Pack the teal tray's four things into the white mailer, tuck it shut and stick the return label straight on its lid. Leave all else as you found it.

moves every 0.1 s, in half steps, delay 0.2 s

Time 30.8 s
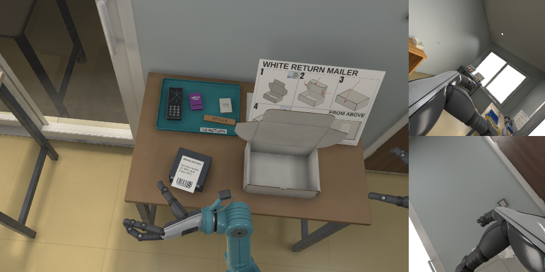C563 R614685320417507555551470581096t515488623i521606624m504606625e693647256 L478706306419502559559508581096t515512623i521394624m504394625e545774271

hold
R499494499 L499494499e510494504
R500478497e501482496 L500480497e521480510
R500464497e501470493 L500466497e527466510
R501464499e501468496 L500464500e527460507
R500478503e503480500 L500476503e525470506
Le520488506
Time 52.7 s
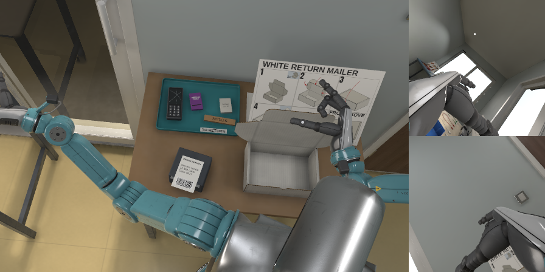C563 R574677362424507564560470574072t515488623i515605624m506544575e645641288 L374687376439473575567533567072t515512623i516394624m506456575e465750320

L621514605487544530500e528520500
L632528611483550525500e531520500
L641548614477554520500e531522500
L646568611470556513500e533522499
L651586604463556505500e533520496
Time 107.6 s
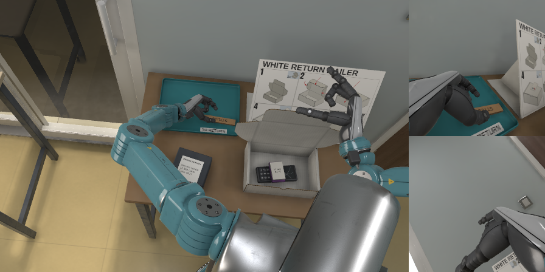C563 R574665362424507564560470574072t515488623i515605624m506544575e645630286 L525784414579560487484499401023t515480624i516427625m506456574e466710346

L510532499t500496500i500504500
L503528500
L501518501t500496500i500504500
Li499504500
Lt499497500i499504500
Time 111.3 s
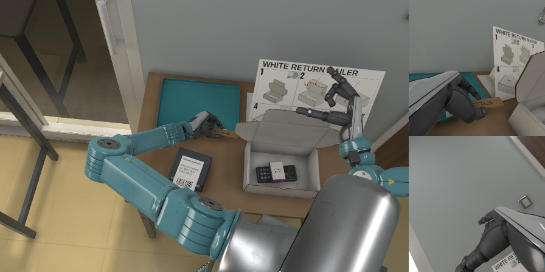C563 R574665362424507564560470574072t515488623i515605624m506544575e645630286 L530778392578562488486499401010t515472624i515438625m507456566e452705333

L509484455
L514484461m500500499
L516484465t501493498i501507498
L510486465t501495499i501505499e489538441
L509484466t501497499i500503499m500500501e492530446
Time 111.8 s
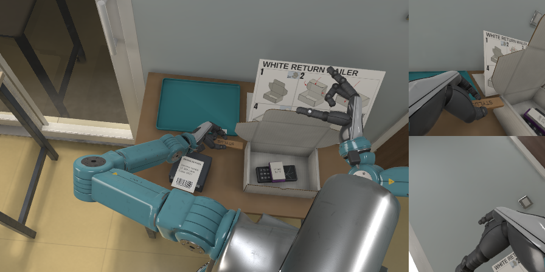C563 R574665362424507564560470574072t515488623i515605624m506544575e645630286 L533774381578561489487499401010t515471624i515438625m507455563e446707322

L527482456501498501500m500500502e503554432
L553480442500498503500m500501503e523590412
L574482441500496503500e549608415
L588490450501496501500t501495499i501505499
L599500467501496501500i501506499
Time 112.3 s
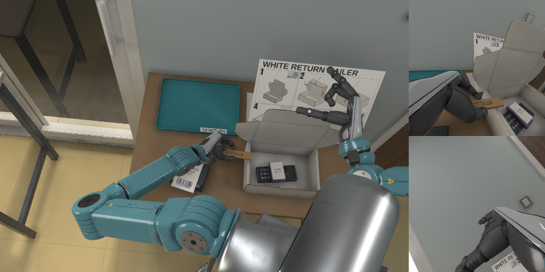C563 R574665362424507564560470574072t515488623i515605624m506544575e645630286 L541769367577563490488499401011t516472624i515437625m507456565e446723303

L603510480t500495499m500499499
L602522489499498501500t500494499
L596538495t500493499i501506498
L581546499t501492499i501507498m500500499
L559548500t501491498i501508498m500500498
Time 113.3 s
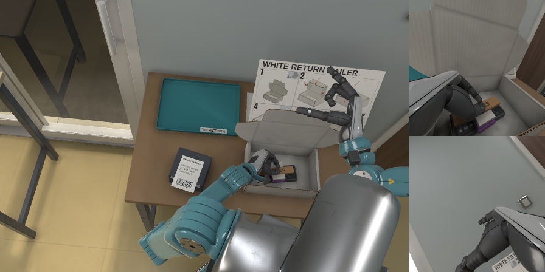C563 R574665362424507564560470574072t515488623i515605624m506544575e645630286 L579783361577564492491499400000t517463621i517446623m507455563e484755293

Lt498503502i499497502
Lt498499501i500500501
Lt498498501i500501501m500500501
Lt498497501i500502501
Lt498496500i500503500
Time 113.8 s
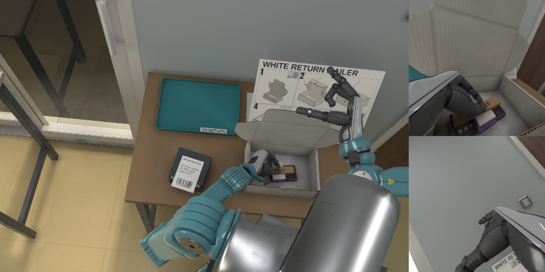C563 R574665362424507564560470574072t515488623i515605624m506544575e645630286 L579783361577564493492500400000t517464624i517446625m506456574e485756292

Lt498494500i500503500
Lt498497499
Lt498492498i501507498m500500499
Lt498488496i502511496m500500497
Lt498487496i502512496
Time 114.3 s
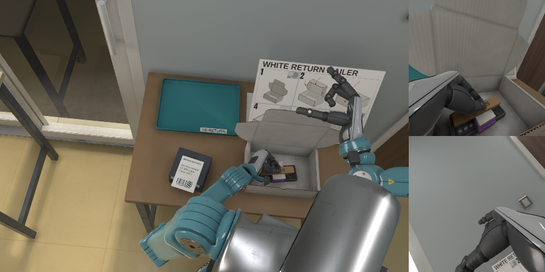C563 R574665361424507564560470574072t515488623i515605624m506544575e645630286 L579783361577564493492500400000t518461625i517448626m506457574e485756292

Lm500500497
Lm500500497
Lt498490496i501510496m500500497
Li501509497m500500497
Lt498489496i501510496m500500497
Lt498488496i502511496m500500497
Lm500500497
hold
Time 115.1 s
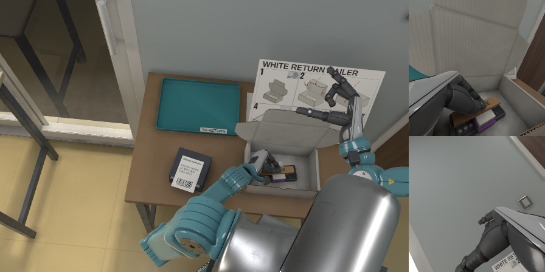C563 R574665362424507564560470574072t515488623i515605624m506544575e645630286 L579783361577564493492500400000t518459625i517449625m506456568e485756292

Lt498490496i501510496m500499498
Li501509497
Lt498489496i501511496
Lt498488496
Lt498489496i501510496
Lt498491497i501508497
Lt497495499i500502499m500500502
Lt497496499i500501500m500501505
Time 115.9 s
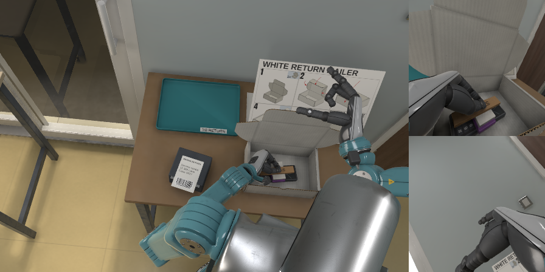C563 R574665362424507564560470574072t515488623i515605624m506544575e645630286 L579783361577564493492500400000t518460625i517450625m506455563e485756292

Lt497496499i500499500m500501507
Li500501500m500501507
Lt497490497i501506498m500500503
Lt497493498i501504499
Lt498487496i502511496m500500497
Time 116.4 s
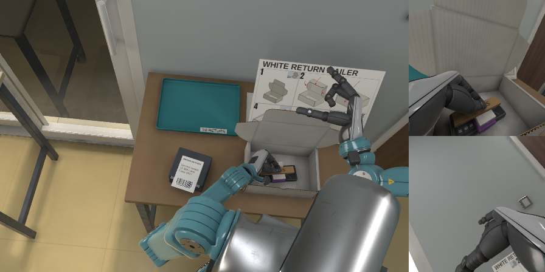C563 R574665361424507564560470574072t515488623i515605624m506544575e645630286 L579783361577564494492500400000t518460625i517449625m506457571e485756292

Li502510496
Lm500500497
Lt498489496m500500497
Lt498487496i501512496m500500497
Lm500500497
hold
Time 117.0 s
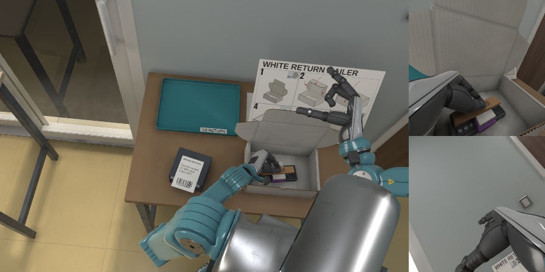C563 R574665361424507564560470574072t515488623i515605624m506544575e645630286 L579783361577564493492500400000t519458625i518448626m506457568e485756292

Lt498492497i501508497m500499499
Lt498493497i501507498m500499501
Lt498492497m500500502
Lt498489496i502510496
Lm501500500
Lm500499499
Lt498487496i502512496m500499498
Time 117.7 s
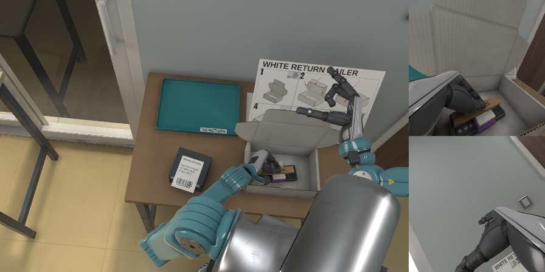C563 R574665361424507564560470574072t515488623i515605624m506544575e645630286 L579783361577564494492500400000t518459625i517449626m506456566e485756292

Lm500499498
Lm500500498
Lt497492497i500508497
Lt497493498i500507498m500501502
Lt497495498i500504499m500501504
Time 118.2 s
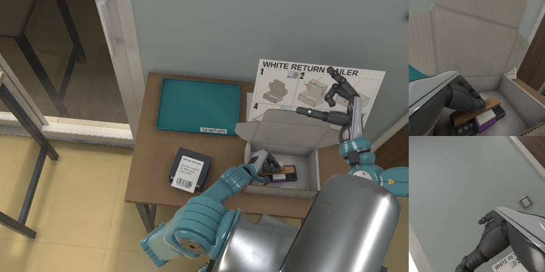C563 R574665361424507564560470574072t515488623i515605624m506544575e645630286 L579783361577564493492500400000t519458625i518448626m506455564e485756292

Lt497495498m500501506
Lt497491497i501507498
Lt497490497i501509497m500500501
Lm500499498
Li501508497m500500497
Lt497492497i501507498m500500498
Lt497495498i500504499m500500501
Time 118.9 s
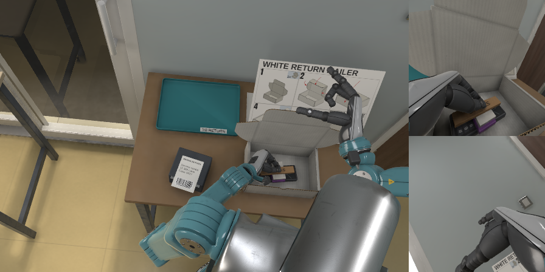C563 R574665362424507564560470574072t515488623i515605624m506544575e645630286 L579783361577564494492500400000t518459625i517449626m506456569e485756292

Lt497498499i500501500m500500504
Lt497492497i501506498
Lt498489496i502509497m500500501
Lm500500497
Lt498489496i501510496
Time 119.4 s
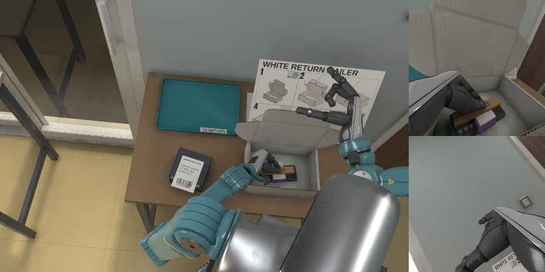C563 R574665361424507564560470574072t515488623i515605624m506544575e645630286 L579783361577564494492500400000t518459625i517448626m506456570e485756292

Lm500500497
Lm500500497
Lt498487496i502512496
Lm500499498
Lm500499498
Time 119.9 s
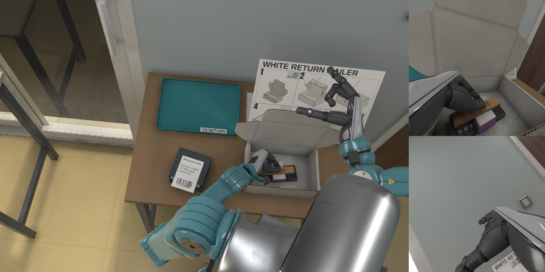C563 R574665362424507564560470574072t515488623i515605624m506544575e645630286 L579783361577564494492500400000t518458625i517448626m506456566e485756292

Lt498492497i501508497m500499499
Lt498493497m500500501
Lt498495498i501505498m500501503
Lt497498499i500501500m500501506
Lm500501506
Lt497496499i500502500m500500506
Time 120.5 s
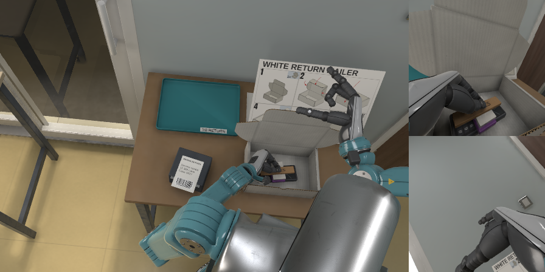C563 R574665362424507564560470574072t515488623i515605624m506544575e645630286 L579783361577564494492500400000t518459625i517449625m506456566e485756292

Lt498488496i502510496m500500501
Lt498487496i502511496m500500497
Lt498487495i502512495m500500497
Li502512496m500500497
Lm500500497
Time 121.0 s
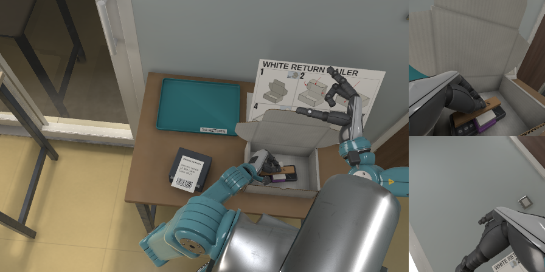C563 R574665362424507564560470574072t515488623i515605624m506544575e645630286 L579783361577564494492500400000t518458625i517448626m506456570e485756292

Lm500500497
Lt498490496i501510496m500500497
Lt498490497m500499498
Lt497493498i500507498
Lt497498500i499500500m500500503
Lm500501506
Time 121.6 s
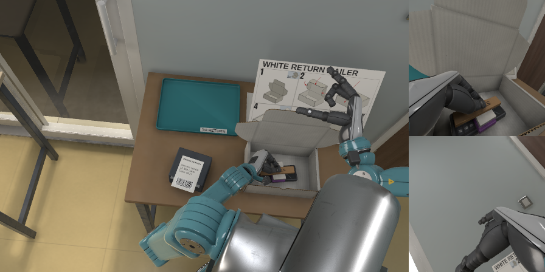C563 R574665362424507564560470574072t515488623i515605624m506544575e645630286 L579783361577564494492500400000t519459625i517449625m506456565e485756292

Lt497493498i501504499m500501507
Lt497492497i501506498m500500503
Lt497491497i501507498
Lt497490496i501508497m500500498
Li502509497m500500497
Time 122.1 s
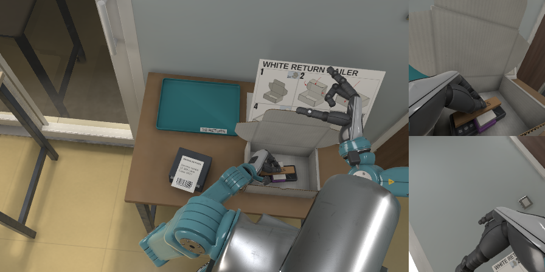C563 R574665361424507564560470574072t515488623i515605624m506544575e645630286 L579783361577564494492500400000t518459625i517448626m506457571e485756292

Lt498493498i501505499
Lt497498499i500501500m500500501
Lt497493498i500505498m500500503
L499500499t497496498i500503499
L499492499t497503499i499496500m500500503
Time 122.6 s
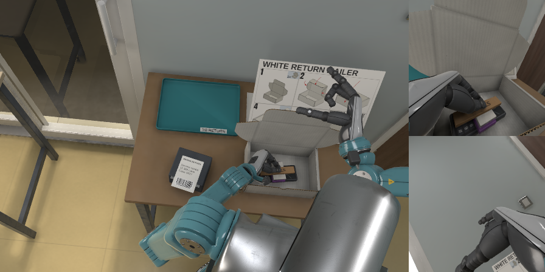C563 R574665361424507564560470574072t515488623i515605624m506544575e645630286 L579783361577564494492500400000t518459625i517448626m506457569e485756292

L500484500t498510500i499490500m500500503
L497476500t498510500i498487501m500500503
L480472500500498497500t499508500i499492500
L455470497500494497500
L432466497500490494500e444476477
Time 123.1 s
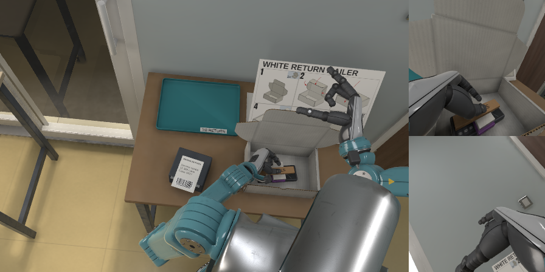C563 R574665362424507564560470574072t515488623i515605624m506544575e645630286 L579779361576564493492500400005t515467625i515438626m506457574e485756292

L419460498501488493500t501500500e432468471
L414460501501486493500t500505500i500494500
L412462505501486493500t500509500i500490500
L412466514500486492500
L412468522500486492500
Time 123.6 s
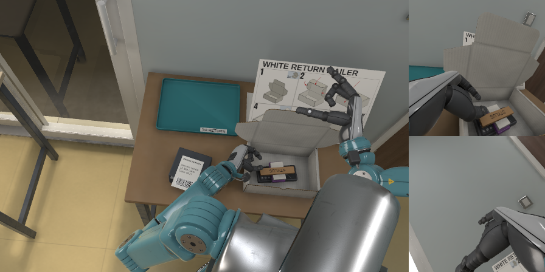C563 R574665362424507564560470574072t515488623i515605624m506544575e645630286 L559769361580560502502500400011t515472624i515435626m506456574e471749285

L415472536500484492500
L422474549501484493500
L433478563501484493500
L443482570500484492500
L454486568501486493500
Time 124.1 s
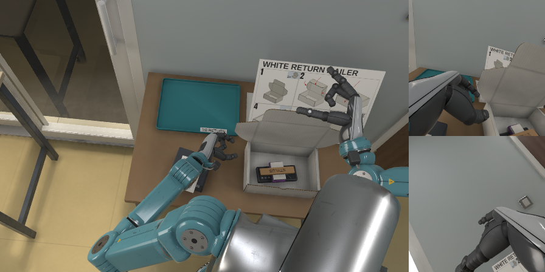C563 R574665362424507564560470574072t515488623i515605624m506544575e645630286 L536760370583554514516500401021t515478624i515427626m506456574e456737282

L467490558501488496500
L483496534500492497500
L494498514
hold
hold
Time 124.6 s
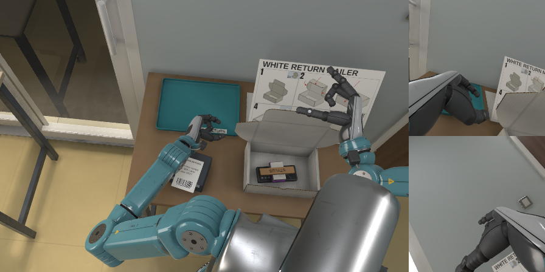C563 R574665362424507564560470574072t515488623i515605624m506544575e645630286 L528757384584550522525499403021t515478624i515427626m506456574e454735289

hold
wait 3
L503500503 B499499502
L508500509500502500500 B498498505
L514500511500504500500 B496497507
L517500514500504500500 B495497509
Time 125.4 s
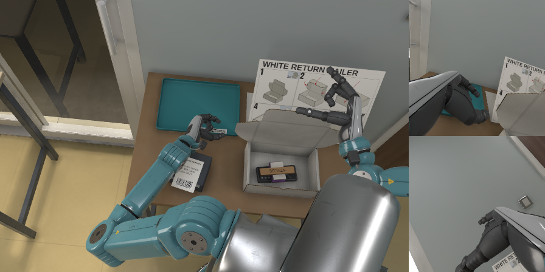C563 R573665361423507564560470575072t515488623i515605624m506544575e645630286 L527757385584550522526499403021t515478624i515427626m506456574e455736289

L520500520500504500500e503500534 B494496512
L524500524500506500500 B493495515
L527500527500506500500 B492494516
L531500529500508500500 B491494518
L532500533500508500500 B491493520
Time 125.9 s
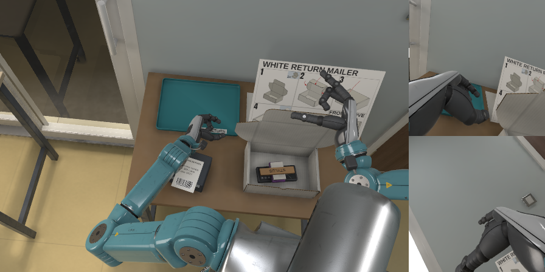C563 R569665358421507560556470577072t515488623i515605624m506544575e644630286 L528757385584550522526499403021t515478624i515427626m506456574e454736289

L532500536500508500500 B490493521
L537500537500508500500 B490493521
L538500536501510501500 B489492522
L539500537500510500500 B489492523
L538498538500508500500 B489492523
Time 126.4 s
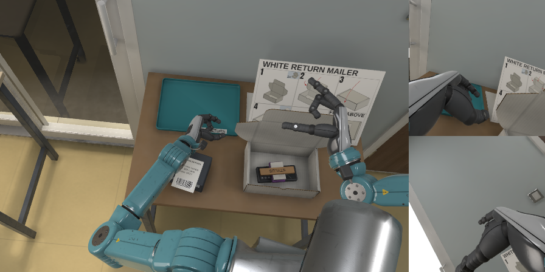C563 R562665352416507554550470581072t515488623i515605624m506544575e643630286 L528757385584550522526499403021t515478624i515427626m506456574e456737288

L537500537500508500500 B489492522
L537500537500508500500 B489492522
L537500534500508500500 B490493521
L535500533500508500500 B490493520
L531500531500508500500 B491494519
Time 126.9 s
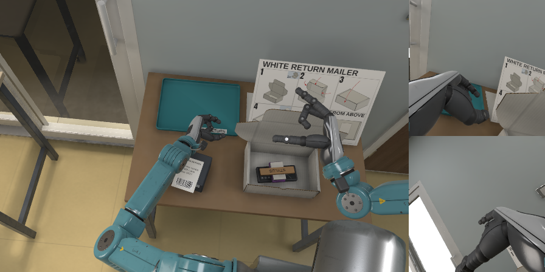C563 R556665344412507547543470585072t515488623i515605624m506544575e641630286 L528757384584550522526499403021t515478624i515427626m506456574e460737286

L528500528500508500500 B492494517
L522500526500506500500 B493495515
L520500523500504500500 B494496513
L517500517500504500500 B495496511
L514500514 B496497508
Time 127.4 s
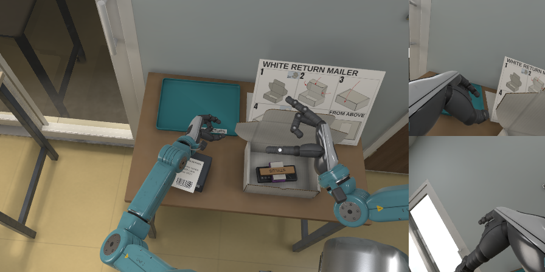C563 R551665339409507541537470588072t515488623i515605624m506544575e640630286 L528757384584550522526499403021t515478624i515427626m506456574e464736284

L510500510500502500500 B497498506
L506500506
hold
hold
hold
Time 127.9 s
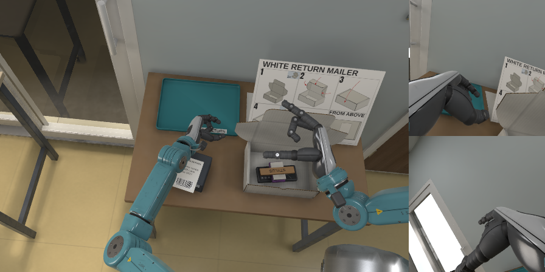C563 R549665336408507538535470589072t515488623i515605624m506544575e640630286 L528757384584550522526499403021t515478624i515427626m506456574e466736283

hold
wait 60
R500502500496500504500
R501504501490498510500
R501504504484498518500
R504506507479498524500e510516513
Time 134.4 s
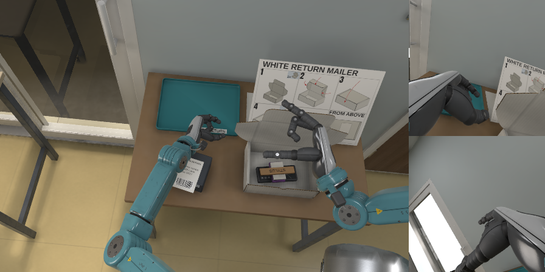C563 R549665336408507538535471589072t515488623i515605624m506544575e640630286 L528757385584550522526499403021t515478624i515427626m506456574e466736283

R504510507471496531500e514518514
R506512509464496538500e518526519
R510514513459498544500e522534523
R513518516454498551500e525540526
R515522518449498556500e528544526
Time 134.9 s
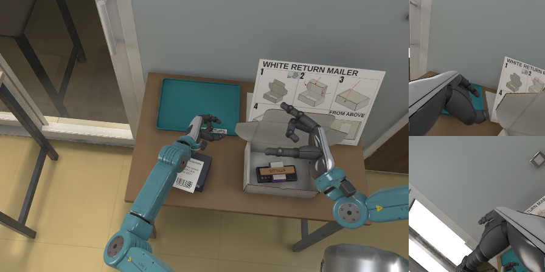C563 R550667338407491536536502593072t515488623i515605624m506544575e643635290 L528757384584550522526499403021t515478624i515427626m506456574e466736283

R518526521443500562500e531550526
R522530523440502567500e534558526
R527536524434506573500e535566524
R531542526430508577500e538566519
R535550527427512580500e538572516
